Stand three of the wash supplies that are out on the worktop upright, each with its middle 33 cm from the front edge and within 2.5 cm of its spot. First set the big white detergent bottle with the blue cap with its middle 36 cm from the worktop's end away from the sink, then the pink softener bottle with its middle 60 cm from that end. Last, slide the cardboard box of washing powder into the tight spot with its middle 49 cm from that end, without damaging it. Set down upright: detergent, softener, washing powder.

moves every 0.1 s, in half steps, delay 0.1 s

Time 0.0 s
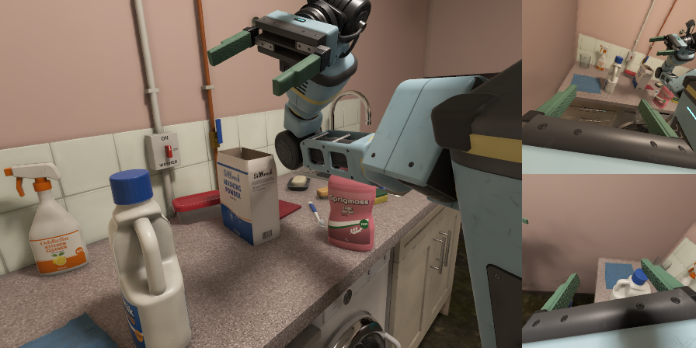C517 R492494349428539442430464562110e519533427 L508515240444518581581493558110e566576184

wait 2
R497502500
R496502499500502497500
R491504499499504494500
R488506499497506493500e492500497
R484508501496506492500e490502493
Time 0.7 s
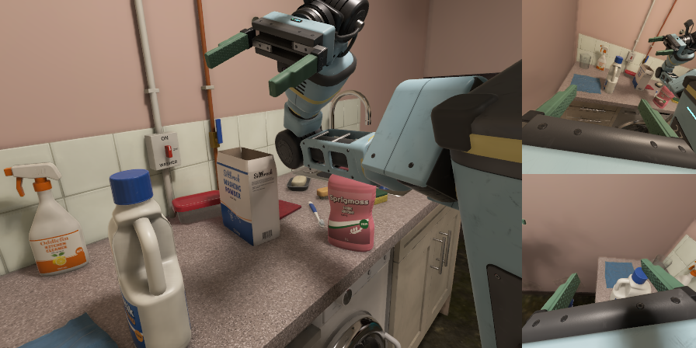C517 R490495349428540443431466564110e520533427 L508515240444518581581493558110e566576184

R480508501497508490500e492498497
R478510499495510489500e493494495
R478512499494512488500e493496495
R476514500495512487500e489500495
R471516499496514485500e487494494
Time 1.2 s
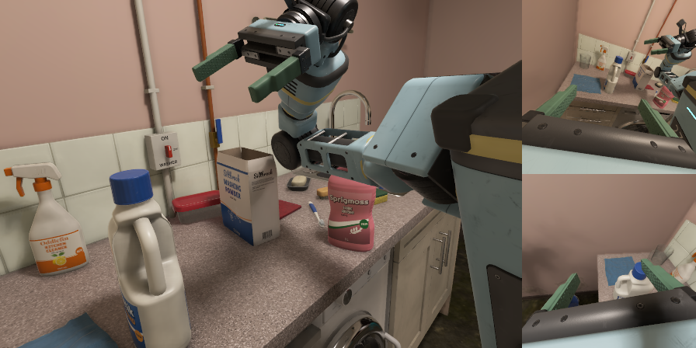C517 R485497349428545448434476571110e517533426 L508515240444518581581493558110e566576184

R468518500496516485500e489494495
R468520500495518487500e489498495
R470522501496518485500e489496495
R469524502496520485500e490492493
R467524501496522485500e489492495
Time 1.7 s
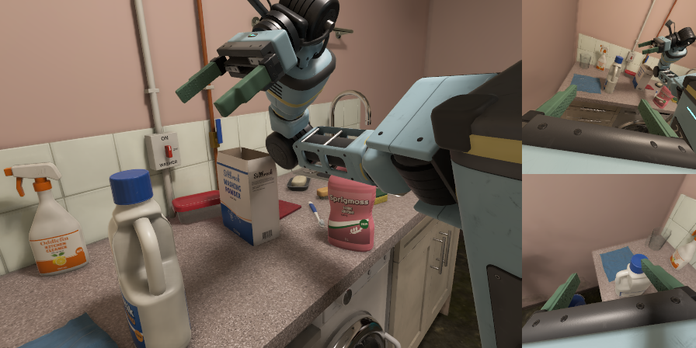C517 R476503349427554458444488582110e514531424 L508515240444518581581493558110e566576184

R467524501496522485500e487492494
R468524504495522487500
R469524505496522488500e492492494
R471526506498524489500e492490494
R473526508498524489500e492490494
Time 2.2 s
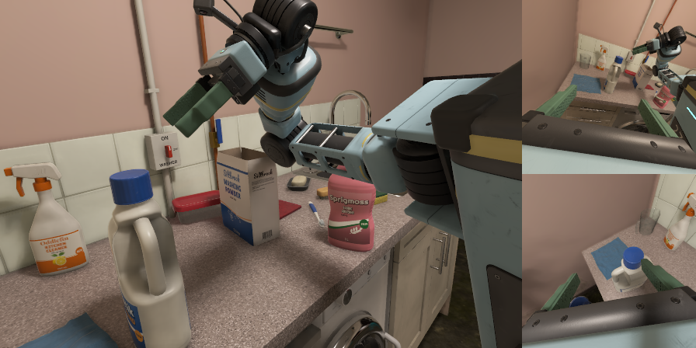C517 R467510350427562471461498592110e511529422 L508515240444518581581493558110e566576184

R473526508500524490500e490490493
R475524511500524493500e492492494
R477522511499524494500e495490497
R479524512500522493500e495492497
R480518511499522494500e495488497
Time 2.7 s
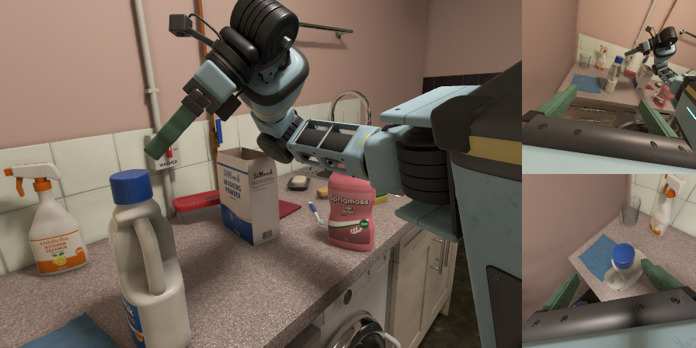C517 R460517353428568488484501599110e509526420 L508515240444518581581493558110e566577184

R482518512501520496500e495492497
R484518513501518498500e497496498
R486514512501516498500e497496498
R490512510500514497500e498494499
R490510507501512498500e497494498
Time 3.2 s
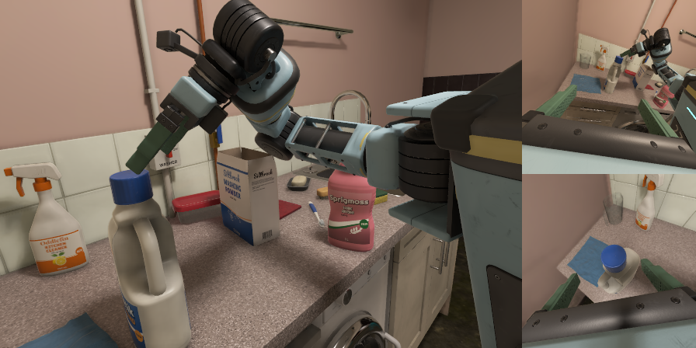C517 R456521356429570501501500600110e508524420 L508515240444518581581493558110e566576184

R493510507501510498500e498496499
R495508507500508500500e502496501
R497504505500506500500
R498502503500504500500
hold
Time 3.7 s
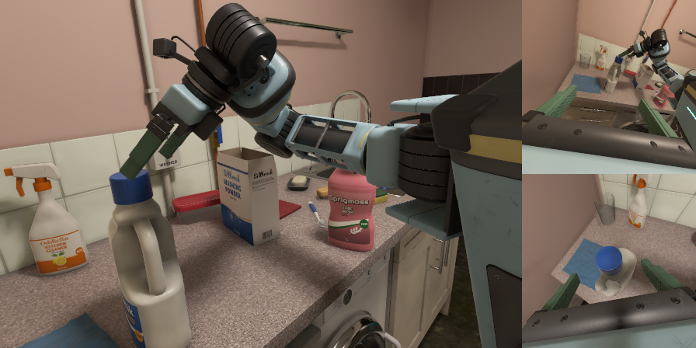C517 R454523358430571506509500600110e508523419 L508515240444518581581493558110e566576184

hold
hold
R494506501
R486512502
R475520504
R468528504
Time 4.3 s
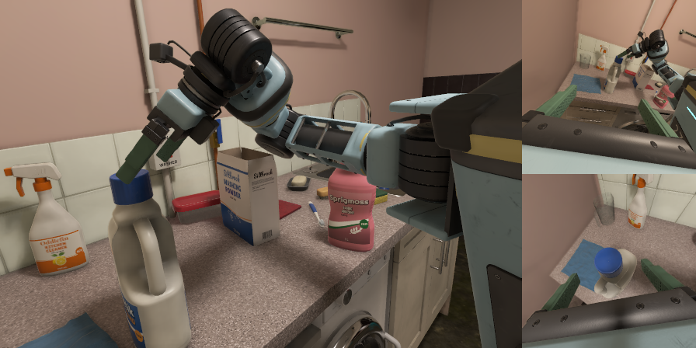C517 R452525358430571507510500600110e508524419 L508515240444518581581493558110e566576184

R465534505
R465536505
R468534504
R473528503
R480520503
